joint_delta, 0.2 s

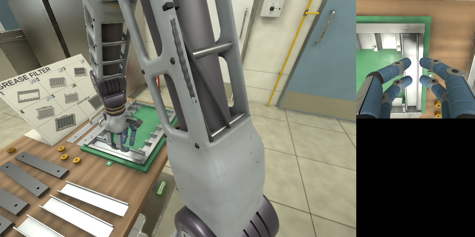R joints 7 18 127 3 36 -123, 702 -46 87, -1 3 -100, -39 92 4, 13, tips 19 -15 146, 18 14 146, -18 14 147, -18 -14 146. Torso joints 392. Base. Camera 277 126 535, 53 -58 -62, -74 -67 0

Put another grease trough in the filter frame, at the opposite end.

R422452566489480580499t500501500i500500500m500501499r500499500 B500500500
